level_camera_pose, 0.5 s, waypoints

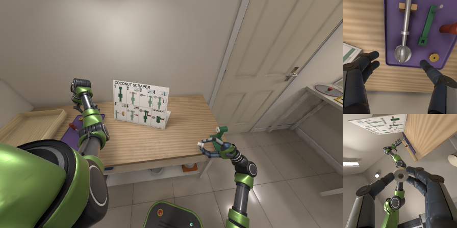R 170 544 297, -96 0 28, -14 87 -48, 22, tips 0 -20 145, 12 21 147, -12 19 147. L -593 596 587, 3 100 -1, -100 3 -5, 88, tips 0 53 146, 12 -52 147, -12 -52 147. Base. Head 16 46. Camera 1550, 0 72 69, 100 0 0
R542636324404500528486587452022t500500500i500500500m500500500 L352649397503600499400503495088t500500500i500500500m500500500 B500500500 E500500

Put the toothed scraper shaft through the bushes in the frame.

R543636324404499528485587452008t500512496i500489497m500491498 L350651397499600498400499494088 B500499500
